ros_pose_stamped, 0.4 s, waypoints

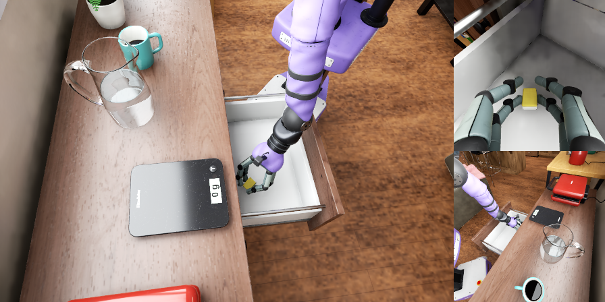R 610 149 633, 62 -6 -79, -10 -100 0, 18, tips 19 -17 146, 18 17 147, -18 19 147, -18 -18 147. Camera 887 243 1401, -38 -25 -89, -62 79 4
pose: {position: {x: 0.6103, y: 0.1491, z: 0.6333}, orientation: {x: 0.944, y: -0.046, z: 0.327, w: 0.018}}
gripper: {position: 0.0175}
thumb: {thumb_x: 0.0187, thumb_y: -0.0168, thumb_z: 0.1463}
index: {index_x: 0.0184, index_y: 0.0167, index_z: 0.1469}
middle: {middle_x: -0.0184, middle_y: 0.0186, middle_z: 0.1470}
ring: {ring_x: -0.0184, ring_y: -0.0183, ring_z: 0.1468}

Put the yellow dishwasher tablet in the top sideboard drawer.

pose: {position: {x: 0.6295, y: 0.1434, z: 0.5933}, orientation: {x: 0.943, y: -0.049, z: 0.328, w: 0.018}}
gripper: {position: 0.0173}
thumb: {thumb_x: 0.0187, thumb_y: -0.0170, thumb_z: 0.1463}
index: {index_x: 0.0184, index_y: 0.0170, index_z: 0.1470}
middle: {middle_x: -0.0184, middle_y: 0.0014, middle_z: 0.1412}
ring: {ring_x: -0.0184, ring_y: -0.0033, ring_z: 0.1418}
